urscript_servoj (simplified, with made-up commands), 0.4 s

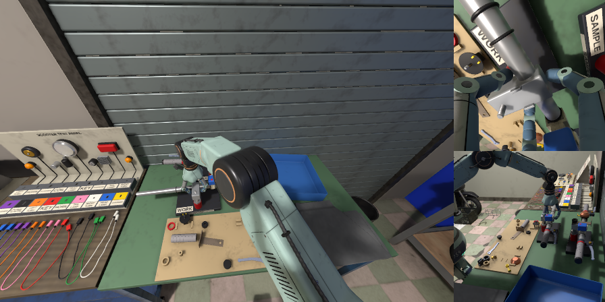R joints -33 49 64 -5 61 88, 522 346 120, -1 -1 -100, 60 -80 0, 52, tips 0 -34 147, 29 17 147, -29 17 147. Torso joints 279. Base. Camera 57 207 740, 77 -2 -64, -3 -100 0
servoj([-0.5744, 0.8530, 1.1140, -0.0843, 1.0730, 1.5382])
rq_move(163)
set_thumb([0.000, -0.034, 0.147])
set_index([0.029, 0.017, 0.147])
set_middle([-0.029, 0.017, 0.147])
set_torso([0.279])
set_base([0.000, 0.000, 0.0000])

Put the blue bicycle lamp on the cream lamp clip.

rq_move(203)
set_thumb([0.000, -0.022, 0.144])
set_index([0.017, 0.010, 0.143])
set_middle([-0.017, 0.010, 0.143])
set_base([0.000, 0.000, 0.0001])
